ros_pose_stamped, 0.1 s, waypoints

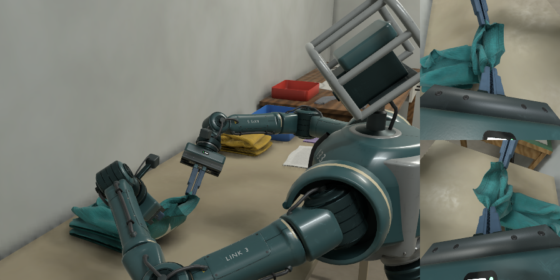R 480 -47 135, -2 74 -67, 88 34 34, 3. L 489 108 136, -1 -74 -68, -89 32 -33, 3. Base. Camera -121 1067 676, 42 -86 -30, -90 -44 0
right_pose: {position: {x: 0.4803, y: -0.0467, z: 0.1354}, orientation: {x: -0.462, y: -0.789, z: -0.343, w: 0.215}}
right_gripper: {position: 0.0033}
left_pose: {position: {x: 0.4888, y: 0.1080, z: 0.1360}, orientation: {x: 0.475, y: -0.783, z: 0.341, w: 0.212}}
left_gripper: {position: 0.0034}
base: {forward: 0.0000, left: 0.0000, turn_left: 0.000}

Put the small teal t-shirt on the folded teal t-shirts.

right_pose: {position: {x: 0.5047, y: -0.0472, z: 0.1559}, orientation: {x: -0.535, y: -0.734, z: -0.334, w: 0.254}}
right_gripper: {position: 0.0030}
left_pose: {position: {x: 0.5130, y: 0.1089, z: 0.1545}, orientation: {x: 0.543, y: -0.728, z: 0.335, w: 0.250}}
left_gripper: {position: 0.0032}
base: {forward: 0.0003, left: -0.0004, turn_left: -0.001}
